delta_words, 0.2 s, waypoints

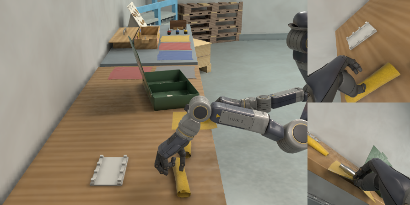R 239 679 1459, -75 66 6, -66 -75 5, 0, tips 15 41 125, 25 50 125, 6 50 127, -10 40 64, -21 39 58. L 41 652 995, 14 99 0, 99 -14 2, 36, tips 15 -21 124, 24 -72 126, 6 -72 125, -10 -40 66, -22 -39 60. Base. Camera 1542, -1 38 92, 100 4 0

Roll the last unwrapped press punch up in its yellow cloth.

R left 5 up 9 tipright 2t504537480i495484492m498481487r500500497l501500498 L right 0t500500500i500499500m500500500r500500500l500500500 B500500500
